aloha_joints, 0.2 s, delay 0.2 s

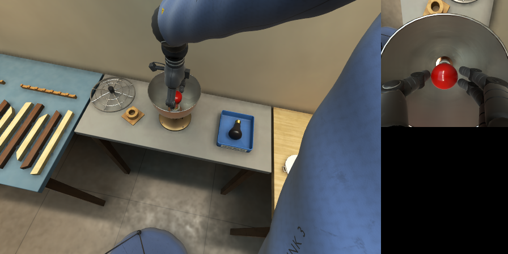R joints 140 3 -146 106 -29 37 -172, 742 -5 159, 0 0 -100, 100 -2 0, 63, tips 0 -43 177, 15 42 178, -15 42 178. Torso joints 538. Base. Camera 289 -118 779, 47 4 -88, 19 -98 6
[2.446, 0.059, -2.555, 1.845, -0.513, 0.639, -3.009, 0.41, 0.000, -0.043, 0.177, 0.015, 0.042, 0.178, -0.015, 0.042, 0.178, 0.538, 0.000, 0.000, 0.000]

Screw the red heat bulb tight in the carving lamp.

[2.446, 0.059, -2.554, 1.845, -0.514, 0.638, -3.007, 0.36, 0.000, -0.038, 0.177, 0.015, 0.037, 0.178, -0.015, 0.038, 0.178, 0.538, 0.000, 0.000, 0.000]
